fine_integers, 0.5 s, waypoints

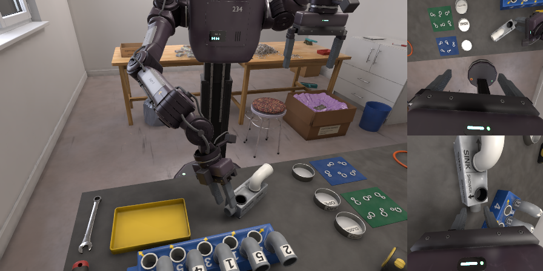R 677 -56 54, 31 34 -89, 67 58 46, 40. L 493 170 368, 0 0 -100, 0 -100 0, 110. Camera 1102 -152 543, -83 6 -55, 6 100 2
67692,-5586,5372,11865,26591,6827,3951,49310,16990,36801,-31408,-19,32,11000

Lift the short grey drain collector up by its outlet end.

68565,-4659,2998,11828,26578,6864,0,49284,16965,36814,-31407,-23,12,11000
